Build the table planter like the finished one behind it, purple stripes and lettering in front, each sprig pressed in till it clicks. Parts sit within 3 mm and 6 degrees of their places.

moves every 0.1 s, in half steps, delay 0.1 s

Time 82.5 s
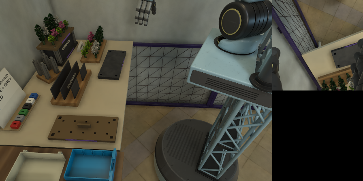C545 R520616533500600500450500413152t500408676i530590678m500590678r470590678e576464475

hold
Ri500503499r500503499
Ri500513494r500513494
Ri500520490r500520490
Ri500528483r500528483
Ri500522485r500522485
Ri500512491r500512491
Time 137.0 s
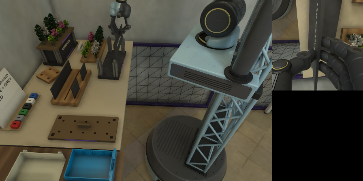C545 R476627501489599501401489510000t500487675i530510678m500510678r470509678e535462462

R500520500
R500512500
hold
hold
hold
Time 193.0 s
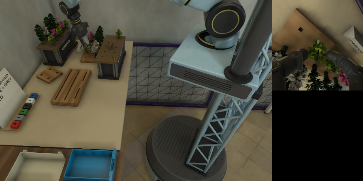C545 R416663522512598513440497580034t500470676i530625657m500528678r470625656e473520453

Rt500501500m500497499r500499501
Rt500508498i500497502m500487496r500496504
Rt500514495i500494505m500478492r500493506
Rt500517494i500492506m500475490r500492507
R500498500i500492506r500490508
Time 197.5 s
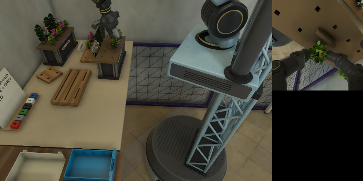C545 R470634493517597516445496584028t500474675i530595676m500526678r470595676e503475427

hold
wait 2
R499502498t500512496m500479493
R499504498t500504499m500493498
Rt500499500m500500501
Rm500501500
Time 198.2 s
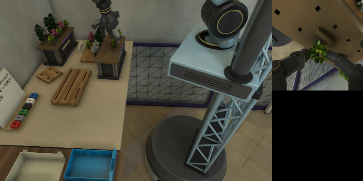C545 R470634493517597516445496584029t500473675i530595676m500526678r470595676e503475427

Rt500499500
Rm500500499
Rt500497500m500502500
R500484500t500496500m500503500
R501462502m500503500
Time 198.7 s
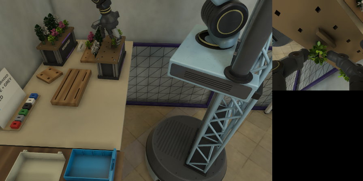C545 R470634492517597516445496584035t500471675i530595676m500529678r470595676e503475427

R496442506i500509496m500502500r500508496
R489434514t500498500i500517491r500516491
R466448537500498500500i500517490r500517491e509494505
R446470561i500516489r500516490e477518523
R433496575499498498500i500514489r500513490e453538538
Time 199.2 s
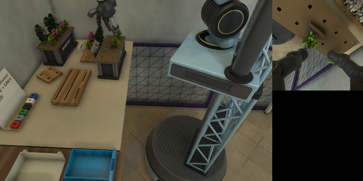C545 R465620498517597516445496583041t500467675i530611668m500531678r470611668e510470426

R429516577498498501500i500511491r500511491e446548546
R430526574499496503500i500507494
R432530574i500504497r500505496
R431530576501498502500
R432532574501498502500
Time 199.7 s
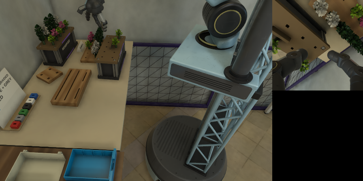C545 R446625518517597515443497582041t500467675i530624657m500531678r470624657e496483438

R432532574501496502500
R432532574
R432534574500498504500
R434538573500498504500
R438546568
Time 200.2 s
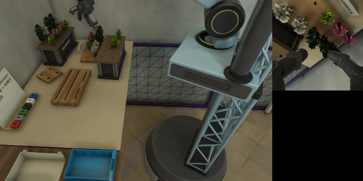C545 R428633538516598515441497581041t500467675i530625657m500531678r470624657e484501454

R442556562501496502500
R458560544
R477554523
R492534508502500504500
hold
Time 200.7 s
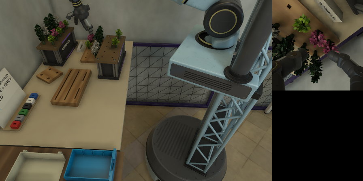C545 R417647550516598515440497580041t500467675i530625657m500531678r470624657e477521466

hold
hold
R499516498
R497534499
R498544501
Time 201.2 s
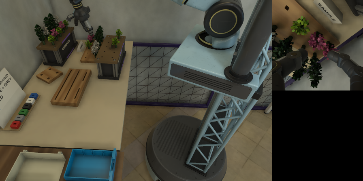C545 R417650550515598516440496580041t500467675i530625657m500531678r470624657e476523467

R500542500t500501500m500498500
R502538499t500504500m500495500
R500530500t500508500
R500518500t500504500m500495500
Rt500504500m500495500
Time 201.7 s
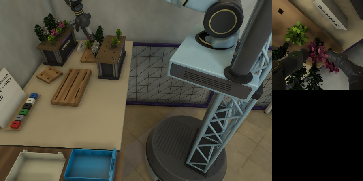C545 R417659550515598516440496580033t500471675i530625657m500527678r470624657e474529468

Rt500501499i500499501m500494498r500499501
Rt500508498i500494505m500485495r500494505
Rt500515495i500493506m500476491r500493506
Rt500516495i500492506m500476491r500492506
R500496500t500517494i500492506m500476491r500492506
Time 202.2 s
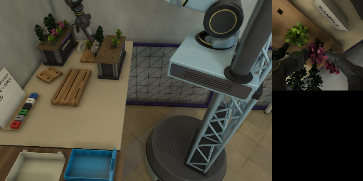C545 R417660550515598516440496580027t500473675i530619662m500523677r470619661e474529468

R500478500t500517494i500492506r500492506e500490496
R500454500i500492505m500477491r500492505e506474489
R502426499i500492505r500492505e511458486
R504408498t500515495i500492505r500492505
R508398494i500492505r500492505
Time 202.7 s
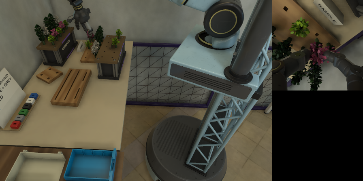C545 R417648550514598516440496580022t500476674i530607670m500521677r470607670e475524466

R520398485i500492505r500492505
R537408471499502498500i500493504r500492504
R554420459
R566442447499504498500
R576460440i500499500r500498501
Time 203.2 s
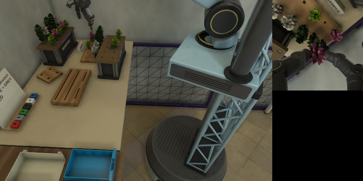C545 R426624542514598516440496580022t500476674i530598676m500521677r470596676e484503458

R583478435499504498500
R585484434e542434447
R587488434499502498500t500513495i500498501r500499500
R584488433499502498500
R587490434499504498500
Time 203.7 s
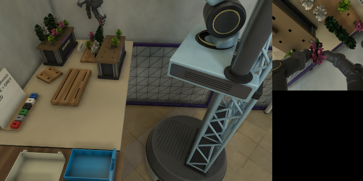C545 R448619525514598515442496582022t500476674i530596676m500521677r470594676e497483445

R585494434499504498500
R583506435499504498500
R576520440
R553536457499502498500
R529542476
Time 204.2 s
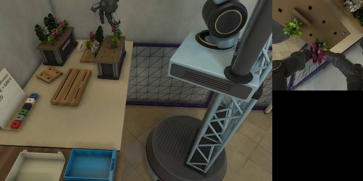C545 R470620508515598515445495583022t500476674i530595677m500521677r470594676e510470435

R509528492
R504510498
hold
hold
hold
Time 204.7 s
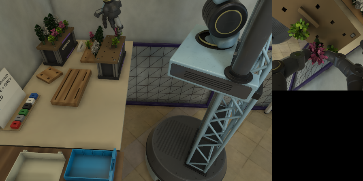C545 R472625506515598515445496583025t500475675i530595677m500522677r470594676e508471435

hold
R496502495504500498500
R490506493507500497500
R493508494
R501510502
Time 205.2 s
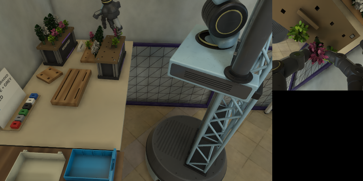C545 R471626505517597518445494583027t500474675i530595677m500524678r470594676e507472432

R507510506
R504510505
R500512500
R499516498
R500522500
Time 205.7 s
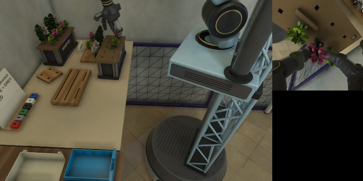C545 R471629506517597518445494583028t500473675i530595677m500525678r470594676e505474433

R500524500
R500516500
hold
R497504499
R499494498
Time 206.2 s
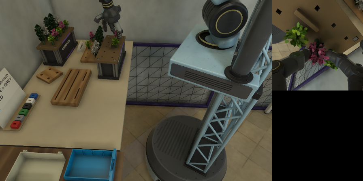C545 R471631506517597518445494583028t500474674i530595677m500525678r470594676e503475434

R500494500
hold
hold
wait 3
R500498500
R500496500
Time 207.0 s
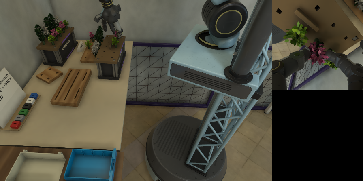C545 R471630506517597518445494583028t500473675i530595677m500525678r470594676e504475433

hold
hold
hold
R500504500t500508498m500486496
R500508500t500499500m500499500
Rm500501500
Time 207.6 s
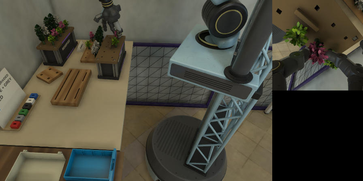C545 R471631506517597518445494583029t500473675i530595677m500526678r470594676e504475433

hold
Rt500499500
Rm500501500
Rt500496500m500503500
Rt500496500m500504500
R500502500i500502499r500502499
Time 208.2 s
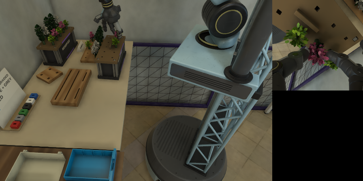C545 R471631506517597518445494583036t500470675i530595677m500529678r470594676e504475433

Ri500516491r500515492
Ri500520488r500520489
Rt500499501i500520487r500517490
Ri500515489r500514490
Ri500511492r500512491
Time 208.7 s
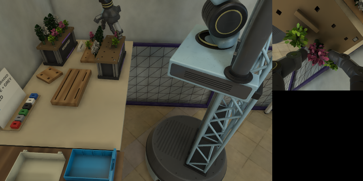C545 R471631506517597518445494583041t500467675i530615665m500532678r470613666e503475434

R500490500i500507494
R500470500i500504497r500505496
R496452502502500499500r500502498
R491440504501498497500i500504497
R470454511500494496500i500502498e505496487
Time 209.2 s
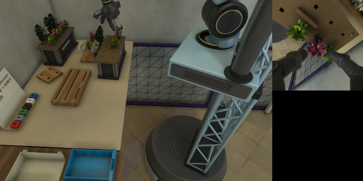C545 R471624506517597518445494583042t500466676i530623658m500532678r470624658e507473432

R441484524502490495500
R419518529501486493500
R415542531501486493500i500502498
R422554532504486494500
R423558529505486496500i500503497
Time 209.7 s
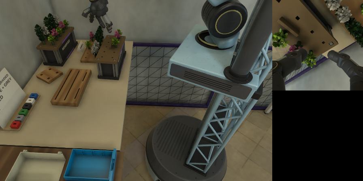C545 R453625513520596521437496577042t500466676i530622659m500532678r470625657e498480433

R424560527503486497500
R427560528503486497500
R439556525504488498500
R455546517504492500500
R475530509503494501500
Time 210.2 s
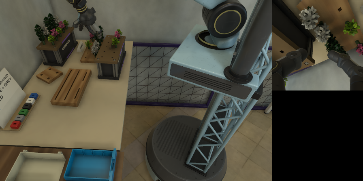C545 R435640520522594526428498569042t500466676i530622659m500532678r470625657e482499438

R490514502
hold
hold
hold
R503514501
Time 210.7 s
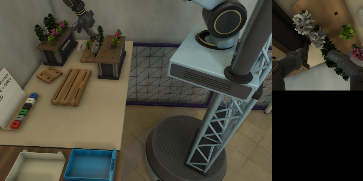C545 R433643521521594527427497568042t500466676i530622659m500532678r470625657e480503439

R504530500
R503542501
R501542502t500502500i500503498m500498500
R501536502t500505500m500494500
R503528501t500505500
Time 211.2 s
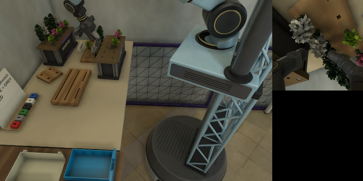C545 R433652521521594527427497568040t500467676i530623658m500531678r470625657e477507440

R500516500t500505500m500494500
Rt500505500m500494500
Rt500503499m500494498r500499501
Rt500509497i500494505m500485495r500494505
Rt500515494i500493506m500476490r500493506
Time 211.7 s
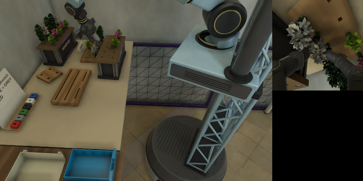C545 R433655521521594527427497568030t500472676i530624657m500525678r470624657e476510441

Rt500517494i500492506m500475490r500492506
R500496500t500517494i500492506m500475490r500492506
R500478500i500492506r500492506
R502454499i500492505r500492505
R504428500i500492505r500492505
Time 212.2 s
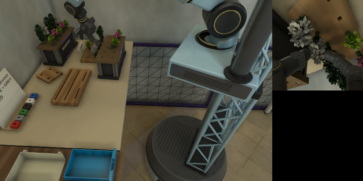C545 R433652521521594527427497568023t500475675i530612666m500521677r470612667e476509440

R512412501i500492505r500492505e532446484
R522404501500502500500i500492505r500492505
R535402500500504500500i500492505r500492505
R554408503500504500500i500491504r500492504
R567418503499506498500
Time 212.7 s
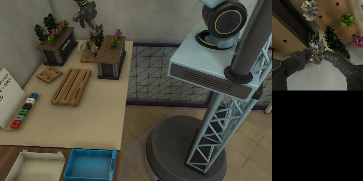C545 R439628521520594527428496569022t500475675i530600674m500521677r470600674e486493437

R580436502499508498500
R584456503499508498500i500498501m500479492r500497501
R564494502
R536526502
R511530500501502497500
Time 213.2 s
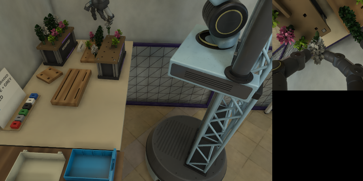C545 R458617521521594526431496572022t500475675i530594676m500521677r470594676e500478435

hold
hold
hold
R496504500502500499500
R492508497504500498500
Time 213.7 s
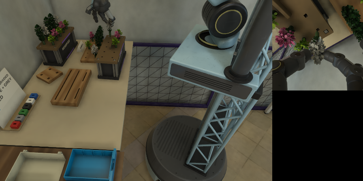C545 R459620521523594526432496573022t500475675i530594676m500521677r470594676e498480435

R495510498504500498500
R501510502
R507510506
R506510504
R501514502
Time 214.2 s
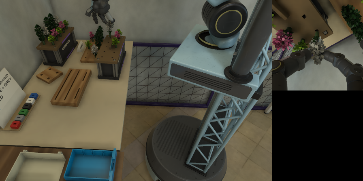C545 R458623522524593528432496573022t500475675i530594676m500521677r470594676e496482434

R499518498
R499522498
R500522500
R500516500
R500512500
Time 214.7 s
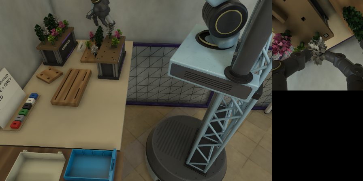C545 R458626522524593528432495573023t500476674i530594676m500522677r470594676e494484435

R500502500m500476491
R500494500
R500494500
hold
hold
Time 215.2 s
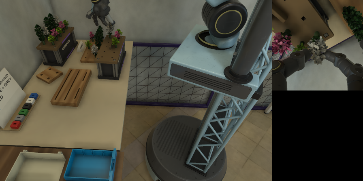C545 R458626522524593528432496573026t500474675i530594676m500524678r470594676e495483435

hold
hold
R500500500t500513496m500480492
R500504500t500505499m500493498
Rt500500499m500499500
Rt500499500m500499500
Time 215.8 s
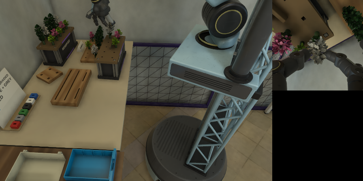C545 R458626522524593528432496573029t500473675i530594676m500525678r470594676e495484435

Rm500499500
Rt500499500m500500499
R500498500t500498500m500502500
R500482500t500494500i500510495m500506499r500510495
R498460501t500494500i500517491r500519489
R493440510t500496500i500517491r500520489
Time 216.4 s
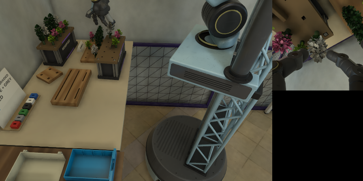C545 R458623522524593528431496573038t500468676i530599674m500530678r470599674e495483434

R484436522500498500500t500499500i500516490m500501500r500519487
R463468545498496501500i500514489r500512491
R443508564497496499500i500511491r500508493e462544543
R434542575497494499500i500508494r500505496e443568553
R435556572498494501500
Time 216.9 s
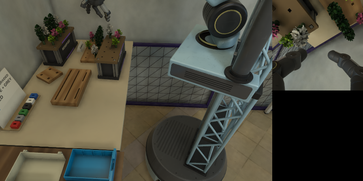C545 R449616532523593527430497571043t500466676i530622659m500532678r470622659e496483439

R444564566499494503500
R448570562
R461566545501496502500
R474556526
R490532511
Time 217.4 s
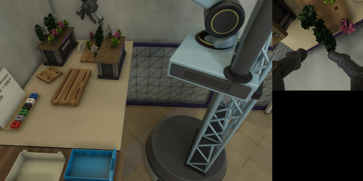C545 R435633548522594527427498568043t500466676i530624657m500532678r470624657e483503454

hold
hold
hold
R500516500
R500532500498498501500
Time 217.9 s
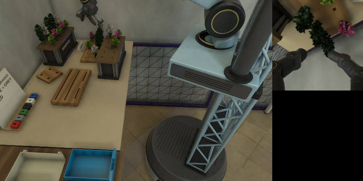C545 R435636549521594528427497568043t500466676i530624657m500532678r470624657e481506455

R501542497
R502540499t500501500m500499500
R500536500t500505500m500495500
R500530500t500508500m500492500
R501518502t500503500m500498500
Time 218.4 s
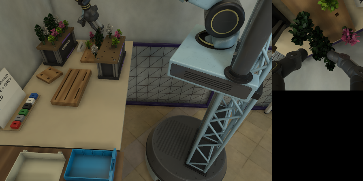C545 R435646548521594527426497567038t500468676i530624657m500530678r470624657e479511457

Rt500504499i500498502m500493498r500498501
Rt500510497i500494505m500484495r500495504
Rt500516495i500493506m500475491r500493506
Rt500516495i500492506r500492506
Rt500517494i500492506m500477491r500492506
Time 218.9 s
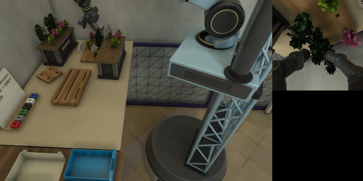C545 R435647548521594527426497567028t500472675i530619662m500523677r470619662e478512458

R502496499i500492506m500477492r500492506
R502478499t500516495i500492505r500492505
R500454500i500492505m500478492r500492505
R500426500i500492505r500492505
R501408497i500492505r500492505
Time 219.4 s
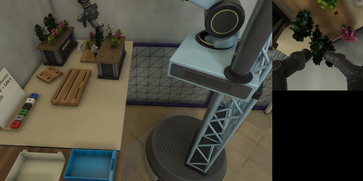C545 R435641548520594527426497567022t500475675i530607670m500521677r470607670e480509457

R503394492500502500500i500493504r500492504
R505392481
R507400462500502500500r500496502
R509412441500504500500i500498501r500496502
R514434422499506498500e529450437
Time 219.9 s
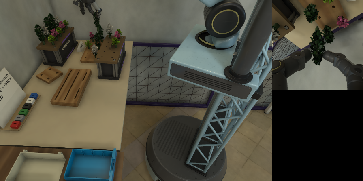C545 R436614543520594527427496568022t500476675i530599675m500521677r470597675e489493451

R519456409499506498500
R531482401499506498500
R548498405499506498500
R564516417
R570528430499502498500
